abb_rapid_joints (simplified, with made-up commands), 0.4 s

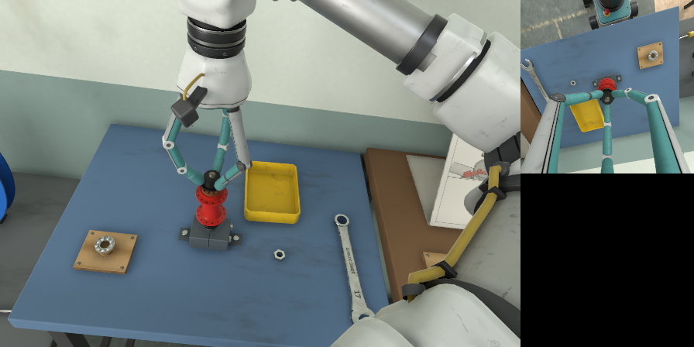R joints 95 49 -74 111 -85 104 -162, 460 -153 155, 0 0 -100, 71 70 0, 18, tips 0 -16 199, 13 8 199, -13 8 199. Torso joints 266. Camera 86 -187 554, 70 -6 -71, 2 -99 11
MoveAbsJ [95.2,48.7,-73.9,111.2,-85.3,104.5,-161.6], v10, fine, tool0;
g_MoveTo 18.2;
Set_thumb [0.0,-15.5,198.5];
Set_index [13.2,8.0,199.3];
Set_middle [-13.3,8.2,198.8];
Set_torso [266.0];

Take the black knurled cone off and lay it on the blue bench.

MoveAbsJ [95.5,48.3,-73.7,110.9,-85.1,105.1,-163.7], v10, fine, tool0;
g_MoveTo 3.8;
Set_thumb [0.0,-1.2,193.8];
Set_index [-5.0,-4.4,192.0];
Set_middle [4.5,-2.1,191.8];
